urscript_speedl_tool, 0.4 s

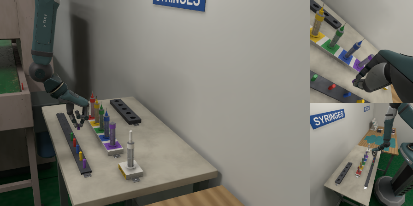R -264 483 1068, 0 100 -1, 97 0 26, 0, tips 15 38 124, 16 54 126, 7 43 70. Base. Camera 597, 1 34 94, 100 -3 0

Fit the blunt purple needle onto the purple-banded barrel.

speedl(in_tool([-0.019, 0.112, -0.100, -0.02, -0.02, 0.00]), a=5)
rq_move(255)
set_thumb([0.000, 0.000, 0.000])
set_index([0.000, 0.000, 0.000])
set_middle([0.000, 0.000, 0.000])
set_base([0.000, 0.000, 0.000])
